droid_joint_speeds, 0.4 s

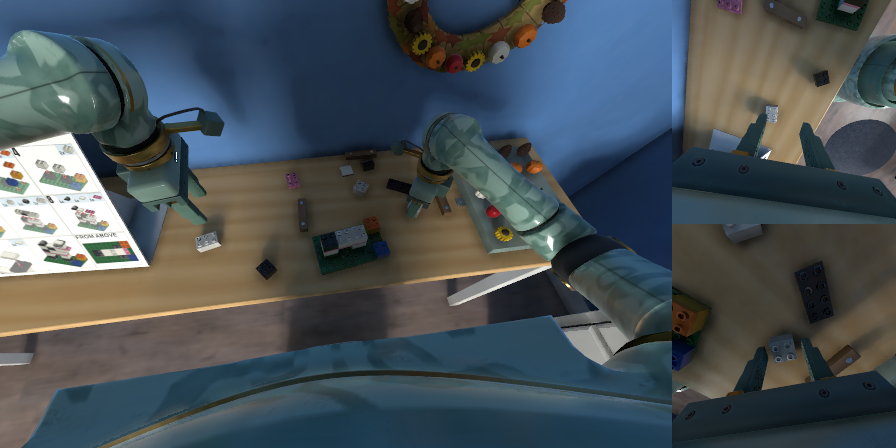R joints 39 36 -36 107 97 -135 37, 461 -245 26, 0 0 -100, 81 -59 0, 47. L joints 97 51 -86 125 125 -113 28, 420 196 181, 0 0 -100, -99 -14 0, 47. Torso joints 254. Base. Camera 166 -9 530, 47 -6 -88, -13 -99 0

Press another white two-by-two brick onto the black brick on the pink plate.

[-0.03, -0.01, 0.01, -0.02, -0.06, 0.04, -0.05, 0.57, 0.00, 0.00, 0.00, 0.00, 0.00, 0.00, 0.00, 0.58, 0.000, 0.000, 0.000, 0.000]
